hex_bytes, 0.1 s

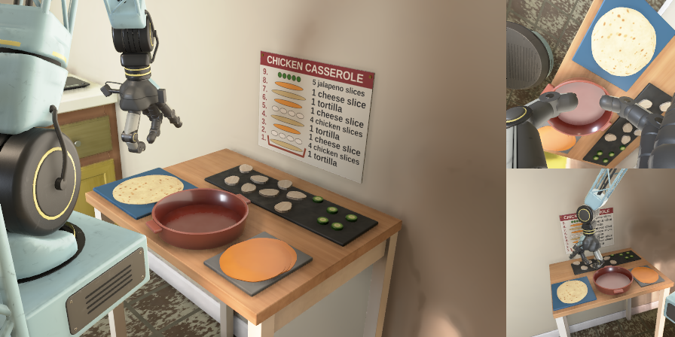R -263 436 1140, 2 100 7, 29 -8 95, 30, tips 0 -30 158, 30 125 157, 0 23 160, -30 125 157. Base. Camera 1496, 1 40 92, 100 -2 0

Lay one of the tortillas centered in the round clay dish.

9138218517EB7F78BFD758008008008008008008007EE7F9800800800800800800
